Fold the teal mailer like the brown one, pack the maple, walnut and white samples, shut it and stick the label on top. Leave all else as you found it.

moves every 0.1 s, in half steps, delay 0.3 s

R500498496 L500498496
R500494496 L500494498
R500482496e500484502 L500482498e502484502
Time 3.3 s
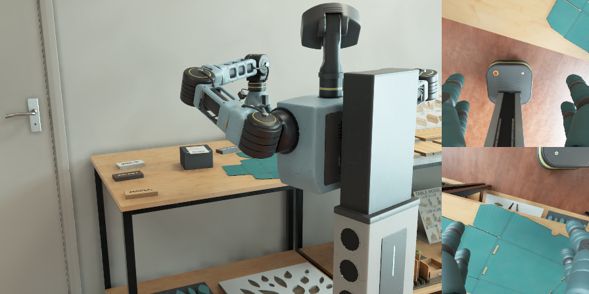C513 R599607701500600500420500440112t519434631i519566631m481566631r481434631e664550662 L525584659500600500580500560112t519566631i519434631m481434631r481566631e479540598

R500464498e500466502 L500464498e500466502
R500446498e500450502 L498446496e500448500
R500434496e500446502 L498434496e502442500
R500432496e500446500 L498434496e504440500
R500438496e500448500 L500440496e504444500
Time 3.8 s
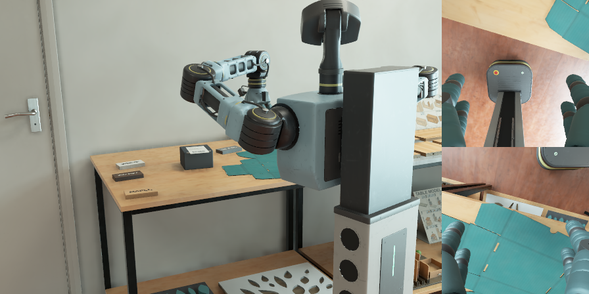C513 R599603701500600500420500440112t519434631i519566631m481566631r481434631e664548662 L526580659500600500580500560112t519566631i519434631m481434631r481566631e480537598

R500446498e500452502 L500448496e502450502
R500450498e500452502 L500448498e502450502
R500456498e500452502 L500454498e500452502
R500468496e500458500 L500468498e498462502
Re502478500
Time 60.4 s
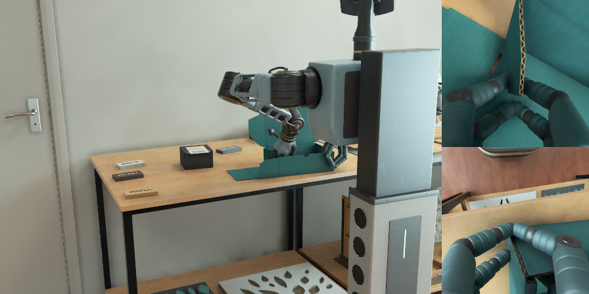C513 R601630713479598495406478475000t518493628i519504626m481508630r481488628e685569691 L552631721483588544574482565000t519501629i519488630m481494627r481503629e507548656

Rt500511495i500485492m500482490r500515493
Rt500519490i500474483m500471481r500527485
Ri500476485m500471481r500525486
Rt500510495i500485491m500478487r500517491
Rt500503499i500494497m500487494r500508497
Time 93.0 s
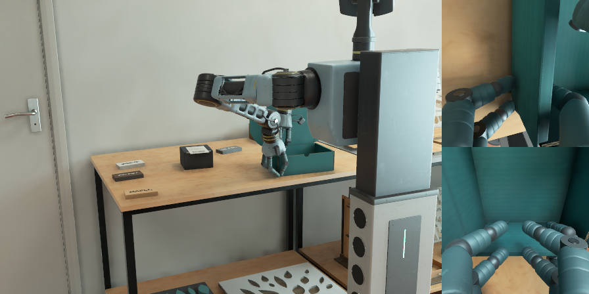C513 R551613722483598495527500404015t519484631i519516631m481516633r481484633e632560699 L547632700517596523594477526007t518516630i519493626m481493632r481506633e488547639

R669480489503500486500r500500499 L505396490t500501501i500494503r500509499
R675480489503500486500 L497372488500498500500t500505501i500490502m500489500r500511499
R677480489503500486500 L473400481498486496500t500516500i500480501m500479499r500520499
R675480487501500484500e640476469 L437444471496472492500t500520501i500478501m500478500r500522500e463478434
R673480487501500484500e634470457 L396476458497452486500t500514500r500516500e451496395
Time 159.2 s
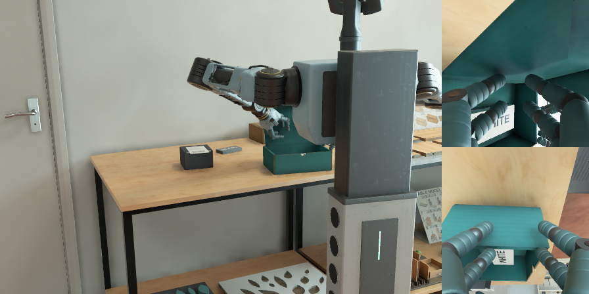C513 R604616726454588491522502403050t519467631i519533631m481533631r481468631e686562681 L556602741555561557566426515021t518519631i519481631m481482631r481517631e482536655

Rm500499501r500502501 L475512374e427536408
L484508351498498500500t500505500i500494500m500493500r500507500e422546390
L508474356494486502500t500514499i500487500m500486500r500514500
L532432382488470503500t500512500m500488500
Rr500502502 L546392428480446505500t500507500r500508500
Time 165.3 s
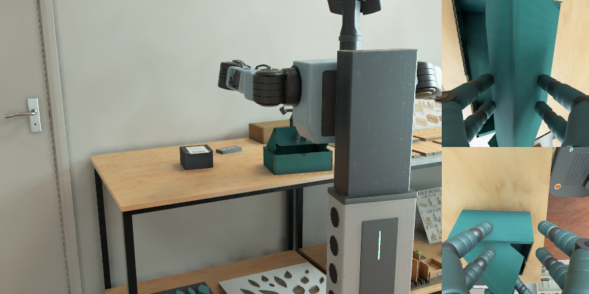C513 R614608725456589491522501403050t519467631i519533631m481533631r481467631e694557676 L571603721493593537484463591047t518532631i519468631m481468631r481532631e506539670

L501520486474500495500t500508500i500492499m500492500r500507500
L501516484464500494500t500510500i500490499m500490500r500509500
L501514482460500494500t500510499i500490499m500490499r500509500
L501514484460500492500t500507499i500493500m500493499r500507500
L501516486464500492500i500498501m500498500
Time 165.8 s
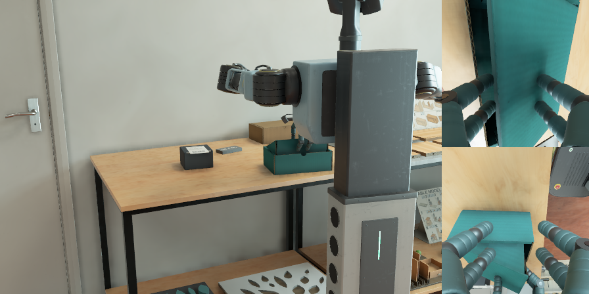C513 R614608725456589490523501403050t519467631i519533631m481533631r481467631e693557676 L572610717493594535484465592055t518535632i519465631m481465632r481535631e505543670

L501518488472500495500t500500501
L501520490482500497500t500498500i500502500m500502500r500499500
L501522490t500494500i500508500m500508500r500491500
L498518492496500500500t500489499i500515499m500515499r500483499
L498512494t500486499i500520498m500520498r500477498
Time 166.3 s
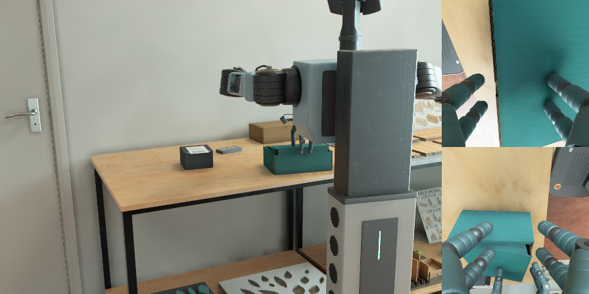C513 R614608725456589490523501403050t519467631i519533631m481533631r481467631e693557676 L572613713497599512483488598071t518544631i519457631m481458631r481544631e507545671

Lt500503500i500495500m500495500r500502500
L498506496498500500500r500506501
Lt500509501r500509501
Lt500505501r500509501
Lt500501500r500509501
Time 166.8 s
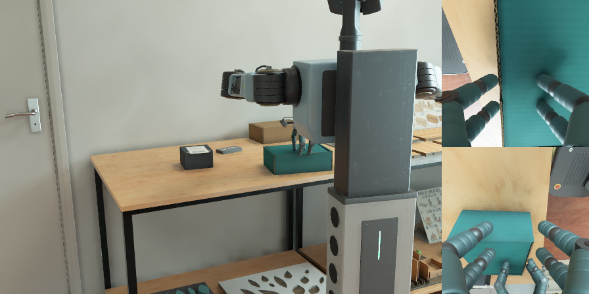C513 R614608725456589491523501403050t519467631i519533631m481533631r481467631e694557676 L572615712498600508483492598044t518533630i519472630m481472630r481534630e508547671

Lr500510501
R500502500 Lm500499500r500510501
R500502502 Lr500511500
Lr500511500
R498500500 Lr500510500
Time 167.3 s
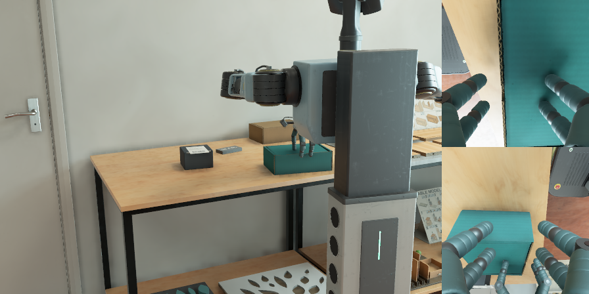C513 R614608724456589491523501403050t519467631i519533631m481533631r481467631e693557676 L572615712498600508483492598066t518541631i519459631m481460631r481538631e507547671

hold
hold
Lr500501500
R494498500500500498500t500506500i500494500m500494500r500506500 L496500500t500494501i500506500m500506500r500497500
R474494509503502486500t500512500i500488500m500488500r500512500 L496472500t500487500i500512500m500512500r500489500
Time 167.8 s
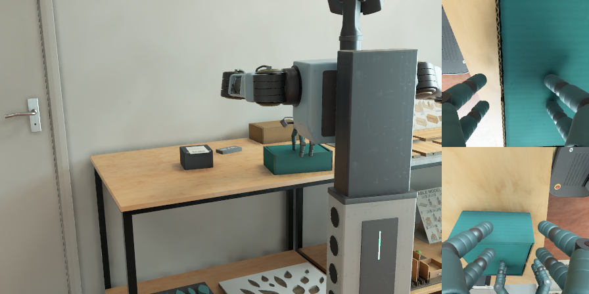C513 R614609725456589490523501403050t519467631i519533631m481533631r481467631e693558676 L572616712498600508483492598065t518541631i519459631m481459631r481547631e508547671

R445488521508504468500t500512500i500488500m500488500r500513500 L486444499i500512500m500512500r500488500
R404478535511506446500t500502500i500495500m500495500r500505500 L440438501t500488500i500512500m500512500r500488500
R377472546516508431500t500507498i500490498m500489497r500511497 L386454502t500490500i500512500m500512500r500488500
R378470544515508435500t500504500i500496500m500495500r500504500 L350480504t500495500i500505500m500505500r500488500
R398472535515506451500t500507498i500491497m500491497r500510497 L335494505502502500500t500496500i500505500m500505500r500488500
R441482519509504472500t500513495i500481492m500481492r500520492 L338500503516508503500t500496499i500507498m500507498r500494499
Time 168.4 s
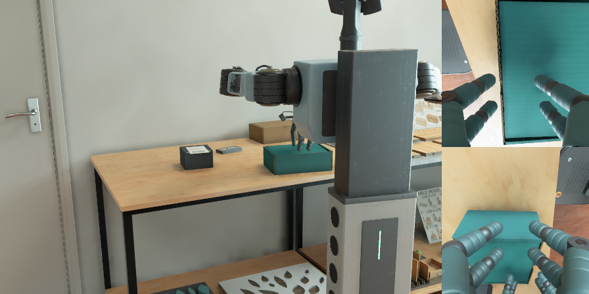C513 R607608728470595493521500402028t519478631i519523631m481523631r481478632e684557684 L570609713498600507483492598040t518528631i519471631m481471631r481537631e505544670

R476490507t500499501i500501501m500501501r500498501 L342500502532518506500t500487496i500520493m500520493r500483495
Ri500506503 L342500502548530507500t500498500i500503499m500503499r500496499
Rt500493503m500510504 L342500500558536505500t500503502i500495502m500496502r500499501e396502348
L338500499564540501500t500506502i500491503m500491503r500503502
L338500499566540495500
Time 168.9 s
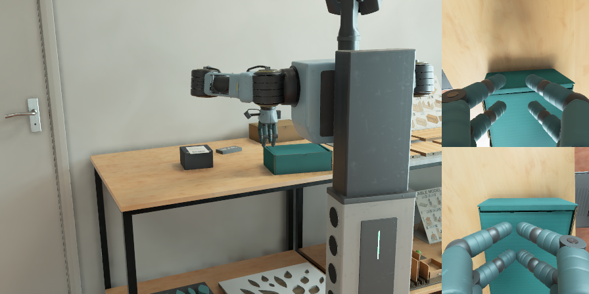C513 R589603736502600501517500402003t519489628i519508627m481508627r481493627e655552696 L536607715498599516488484598016t518517630i519485629m481484629r481522630e481543654

Rr500499500 L338496499567542491500
L342494498565540489500
L364498499557532489500
L390504502547524490500
L410512503536518492500
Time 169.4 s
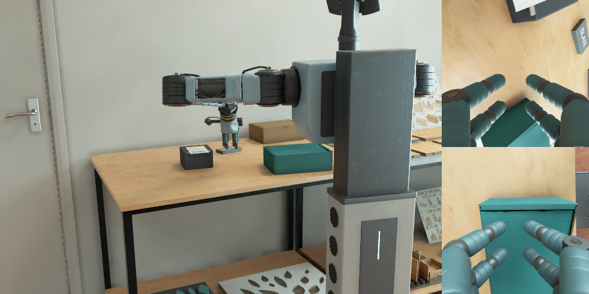C513 R589603735502600501517501401020t519482631i519518631m481518631r481482631e655552696 L502607716511582556513443581023t518520631i519481631m481481631r481520631e463545618

L418516504532516494500
L436530503528512493500
L464554502522508495500
L488560501
L502542500
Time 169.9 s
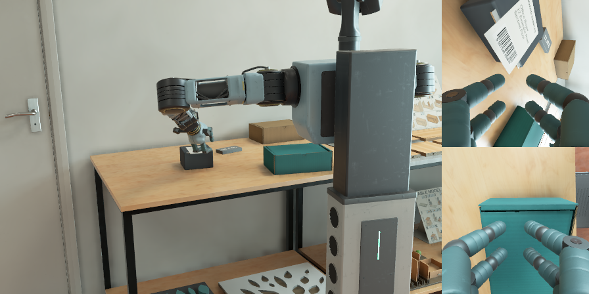C513 R589603736502600501517501401020t519482631i519518631m481518631r481482631e655552696 L478608717531559575521419555023t518520631i519480631m481480631r481520631e462546605

hold
L504502498502500500500
R502498498
hold
hold
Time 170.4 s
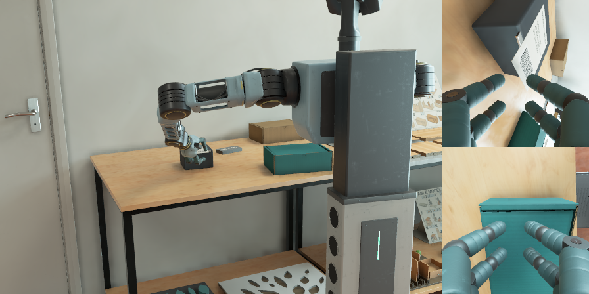C513 R589603736502600501517501401020t519482631i519518631m481518631r481482631e655552696 L474617718535550579521414546023t518520631i519480631m481480631r481520631e462550608

hold
hold
L504496498
R506500496 L506494496
L506494496
hold
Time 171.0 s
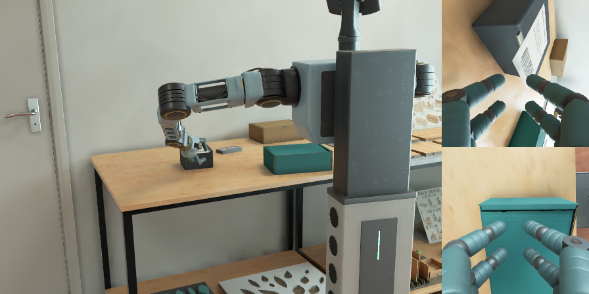C513 R589603736502600501517501401020t519482631i519518631m481518631r481482631e654552696 L474617718535550579521413545023t518520631i519480631m481480631r481520631e462551608

R504498498
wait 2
L499498516
L494498532t500495500i500504500m500504500r500495500
L492500540
L494500534t500495500i500504500m500504500r500495500
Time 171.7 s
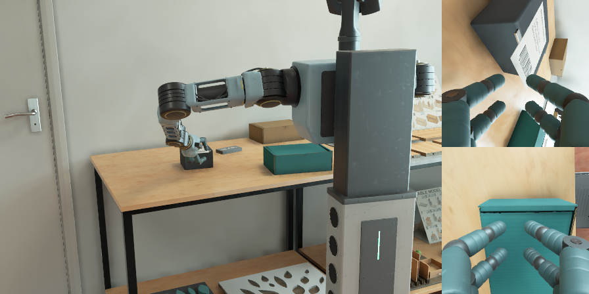C513 R590603735502600501517501401020t519482631i519518631m481518631r481482631e655552696 L474617717535550579521413545023t518520631i519480631m481480631r481520631e462550608

L497498522t500495500i500504500m500504500r500495500
Lt500495500i500504500m500504500r500495500
Lt500495500i500504500m500504500r500495500
Lt500495500i500504500m500504500r500495500
Lt500495500i500504500m500504500r500495500
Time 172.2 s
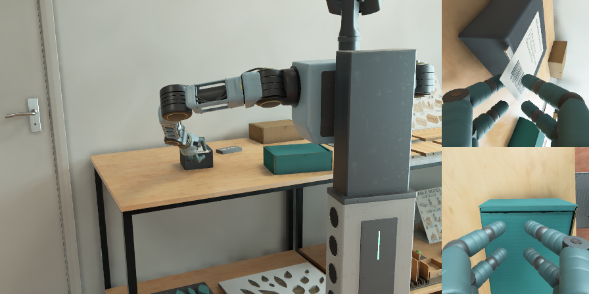C513 R590603736502600501517501401020t519482631i519518631m481518631r481482631e655552696 L473617724535550579521413545013t518514631i519485631m481485631r481515631e463552614

Lt500495500i500504500m500504500r500495500
L502492498i500504500m500504500r500495500
L502486498t501500500i500505500m500504500
L502478498m500504500
L504470496t500495498i500506497m500504498r500494497
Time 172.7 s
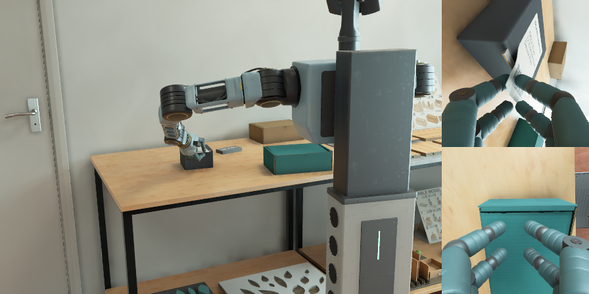C513 R590603735502600501517501401020t519482631i519518631m481518631r481482631e655552696 L473617725535550579521413545000t518506631i519490631m481490631r481507631e463553614

L507458488t500489495i500514493m500513493r500486492
L509450478t499484492i500521488m500521488r500478487
L510434468t500486493i500519490m500519490r500480489
L510422464t500491496i500512494m500511495r500488494
L512412467t500491495i500515492m500513493r500486492
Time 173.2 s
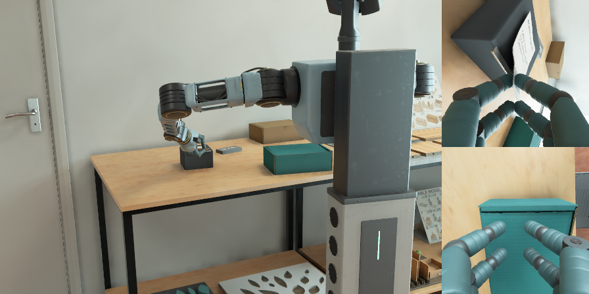C513 R590603736502600501517501401020t519482631i519518631m481518631r481482631e655552696 L473612724535550579521413545000t519505631i519492631m481493631r481505631e462550612

L512414471t500489495i500517491m500516492r500483491
L509438480t500488493i500519489m500518490r500481489
L505466488t500486492i500521487m500520488r500479487
Lt500488493i500519489m500518490r500481489
Lt500493497i501512494m500511495r500488494
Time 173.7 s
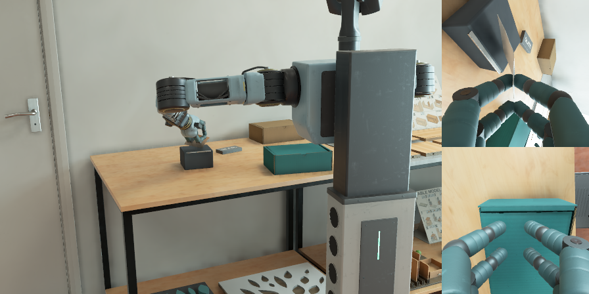C513 R590603735502600501517501401020t519482631i519518631m481518631r481482631e655552696 L475597717534550579521413545000t519504631i519492631m481493630r481504630e462545601

Lt500494498i501510496m500509496r500490496
Li501510496
L512498499500508500500i501510495r500490495
L530496502500520500500i501511495
L554496507500536500500
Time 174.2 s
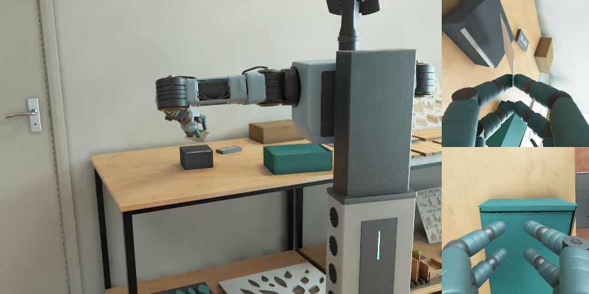C513 R590603736502600501517501401020t519482631i519518631m481518631r481482631e655552696 L475593716535550579521413545000t519504631i519492631m481493631r481504631e462544599

L580496510500554500500
L597496513500568500500
L607496514500574500500
L611496514500576500500
L611496514500576500500
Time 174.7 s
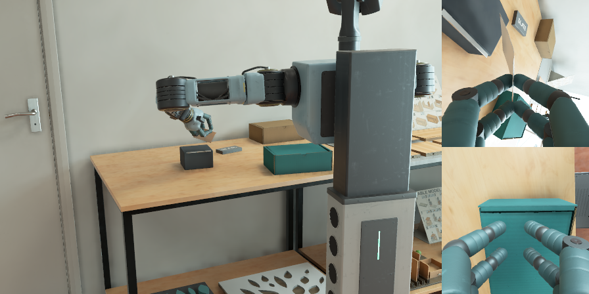C513 R590603735502600501517501401020t519482631i519518631m481518631r481482631e655552696 L483592717549550571529414541000t519504631i519492631m481493631r481504631e462545604

L611496514500576500500
L611496516500576500500
L613496516498574500500
L613496516498574500500
L615496514500574502500t499492496i501513493m500512494r500487493
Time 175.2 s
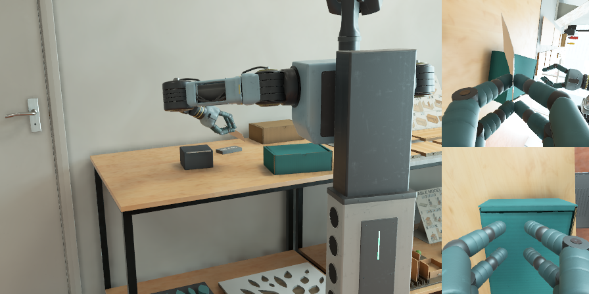C513 R590603735502600501517501401020t519482631i519518631m481518631r481482631e655552696 L506592720579550534547414519000t519504631i519492631m481493631r481504631e465549625

L615494514500576502500t499493496i501512494m500511495r500489494
L617496514500572500500t500492496i501514493m500513494r500486493
L619500514500564500500t500490495i501517491m500515492r500484491
L616514512500548500500t500489494i501519490m500517491r500482490
L610530510t500487493i501521489m500519489r500480488
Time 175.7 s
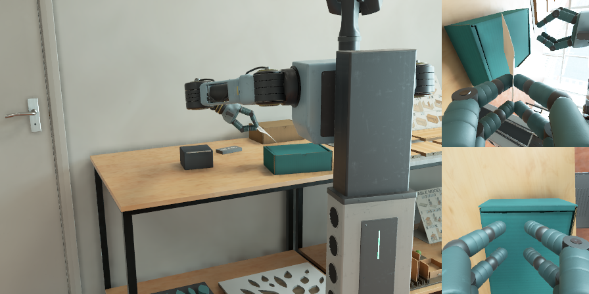C513 R590603736502600501517501401020t519482631i519518631m481518631r481482631e655552696 L530592722585551487550414492000t518504631i519492631m481493631r481504631e481552653

L594540507t500486492i501523487m500521487r500478486
L574540508t500488494i501520489m500518490r500481489
R489496489t500501500i500499500m500499500r500501500 L548542505502500504500t500487493i501522488m500520489r500479488e605516518
R473494479e482492505 L528544499506500508500t500492496i501515492m500513493r500486492e567514512
R454506466 L512546495507500514500t500490495i501517491m500516492r500484491e504508500
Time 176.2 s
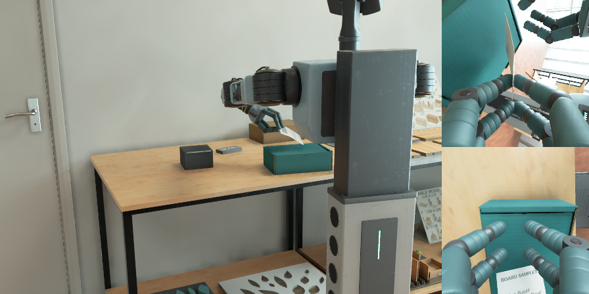C513 R590603736502600501517501401020t519482631i519518631m481518631r481482631e655552696 L554596725577550460545414477000t519503630i519492630m481494630r481504630e511555671

R436530459 L496546492509500519500t500492496i502515492m500514493r500486492
R438550463 L489542489511500519500t500493497i502513494m500511495r500488494
R455554476 L486532491509500519500t500491496i502515492m500514493r500486492
R477550487 L492522494507498514500t500490495i502517491m500516492r500483491
R492544496 Lt500491496i502515493m500514493r500486493
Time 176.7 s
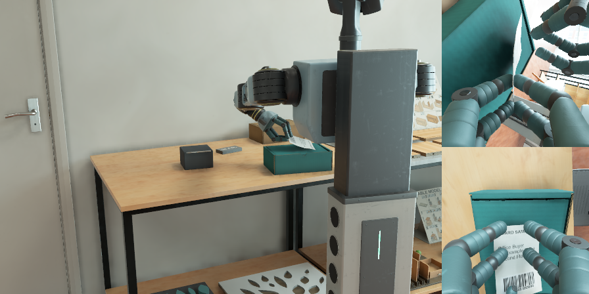C513 R584605731502600501517501401018t519483631i519517631m481517631r481483631e651552696 L560606726573557461550418474000t519503630i519492630m481493630r481504630e520557673

R500532498 L502502494504500504500t500494497i502510495m500509495r500490495
L502498496i502517492m500512494r500488494
L500498498502500500500t500495498i502522489m500514493r500485492
Rr500498502 Lt500495498i502526487m500516492r500482491
L500496498t500493497i502528485m500518491r500480489
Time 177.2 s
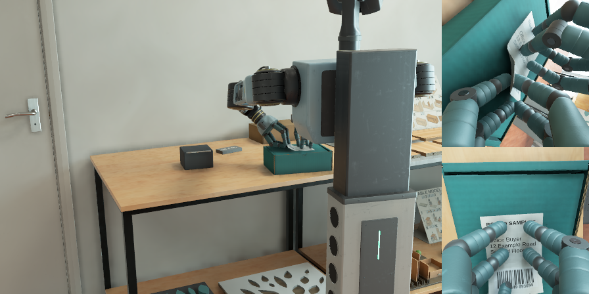C513 R577614729501600502517501401018t519483631i519517631m481517631r481484630e646556696 L558611726567565464558424471000t519501630i519488632m481493630r481505631e513556671

Rm500501501r500497502 L500496498t500492496i502529483m500519489r500478487
L500500496500500500500t500491495i502530482m500520488r500477486
Li502530482
Rr500496502 Lt500492495i502529483
Li502528483
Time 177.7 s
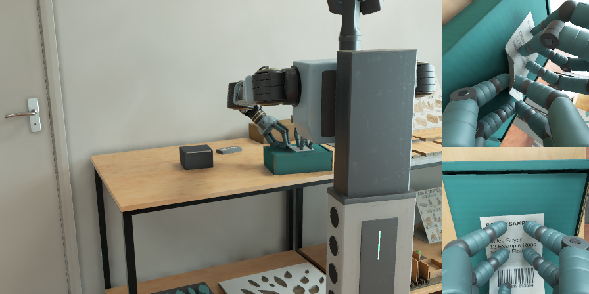C513 R577614729501600502517502401018t519483631i519517631m481517631r481485630e647556696 L558611726567565464558424471000t518500630i519488632m481495630r481505631e513556671

Lt500493497i502524487m500517491r500480489
Rr500495503 Lt500497499i501511496m500507497r500491496
Lt500501500i500499500m500499500r500501500
Rm500501501r500494503 Lt500503500i500497500m500496500r500504500
Rt500499501 Lt500505500i500495500m500495500r500506500
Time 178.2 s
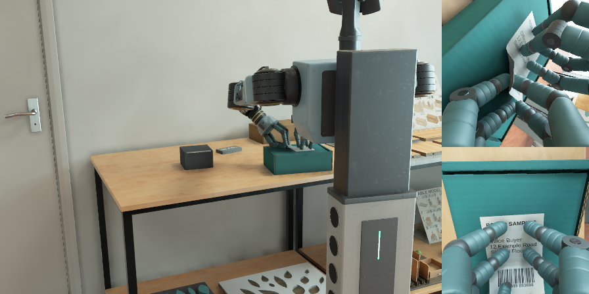C513 R577614729501600502517502401018t519483631i519517631m481517631r481485630e647556696 L558611726567565464558424471000t518500629i519489632m481494630r481505631e513557671

Lt500517501i500487499m500486500r500514500
Rr500493503 Lt500519501i500484498m500486501r500515500
Lt500515501i500485497r500512500
Li500485498r500506500
L494500502t500503500i500486499
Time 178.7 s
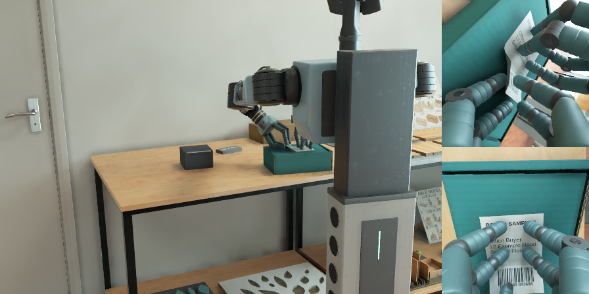C513 R577614728501600502517502401018t519483631i519517631m481516631r481484631e646556696 L558611725567565464558424470009t518508630i519482632m481488630r481512631e513557671

Li500486500
Rt500501499 L492498502t500501500i500486501
Rr500493502 L490494499i500485502m500499500
L484492497502498500500
L480492495i500486502
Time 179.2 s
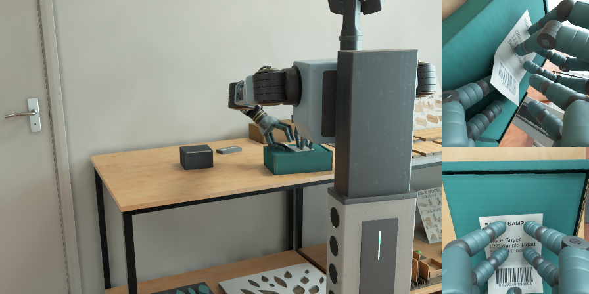C513 R577614728500600502517502402019t519482632i519517631m481517631r481483631e646556696 L559611725567565464557424470030t518523631i519476628m481477631r481523631e513557671

hold
Rm500502500
Li500491501
L488500499
Li500492501
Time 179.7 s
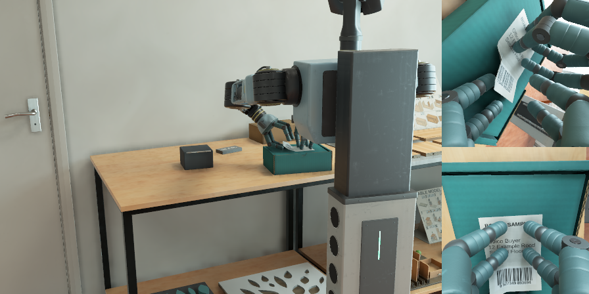C513 R577614728500600502517502402018t519483631i519517631m481517631r481483631e646557696 L558609724568565465557424469037t518523631i519470631m481477631r481523631e509556670

Li500493500
L492500500i500494500
L494494500i500495500
L494490500
Li500497500
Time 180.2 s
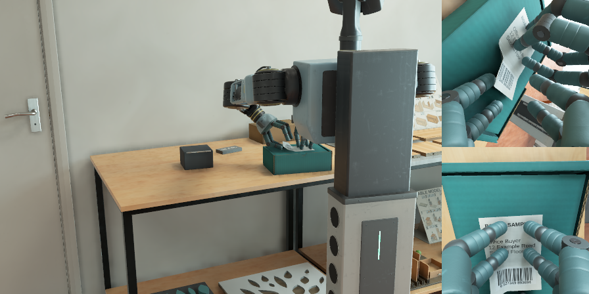C513 R577614728500600502517502402018t519483631i519517631m481517631r481483631e646557696 L557609724568565465557424469037t518523631i519470632m481477631r481523631e509555670

L494494498i500499500
Rr500493503 Li500502499
Rm500500501 Li500508499
Li500509499
L502500500i500508500
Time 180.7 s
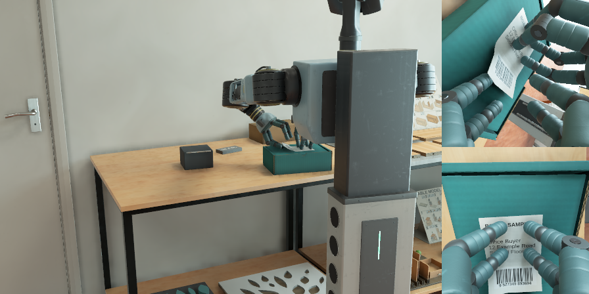C513 R577614728500600502517502402018t519483631i519517631m481518631r481483631e647557696 L556608725568565465557424470041t518523631i519466632m481477631r481523631e508555670

Rr500493503
Rm500501500 L494498498
L480492495
R502508498 L458484492t500510500i500491500m500490500r500510500
R502496498 L433474486t500512500i500488500m500488500r500512500
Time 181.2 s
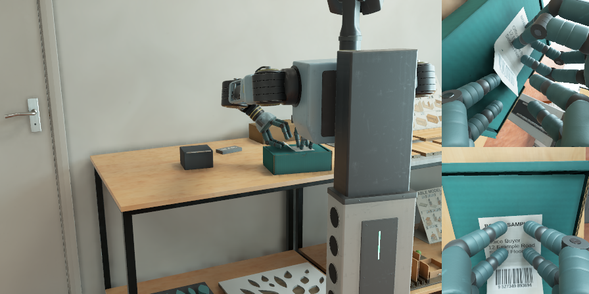C513 R577614728500600502517502402018t519483631i519517631m481517631r481483631e647557696 L556608724567565465558424470031t518523631i519476631m481477631r481523631e508555670

R490484495 L413466481
R464478492m500499500 L403460481
R439480487r500498500 L401454481r500503500
R425496482r500504498 L403448483
R431512482r500506498 L411448485
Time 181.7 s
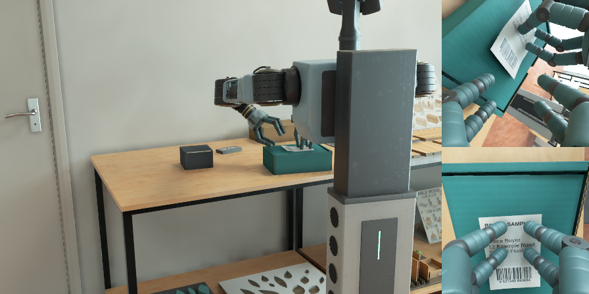C513 R577614728501600501517501401018t519483631i519517631m481518631r481480633e646556696 L546604723567565465558424470051t518534631i519467631m481467631r481533631e500552667

R455528488 L428456490
R480530495 L450468493
R496522498r500501499 L474480495
hold
Rm500501500r500499501
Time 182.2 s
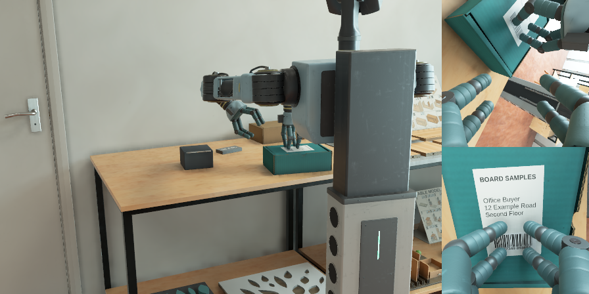C513 R563614726502600501517500401018t519483631i519517631m481517631r481482632e633556695 L526594721568565465557424470054t518535631i519465631m481465631r481535631e492548663

hold
Rt500499500r500498501 L500502500
R502516498t500502500i500495499m500495499r500503500
Rt500505499i500490497m500491497r500508498
Rt500506498i500489496m500490496r500509497
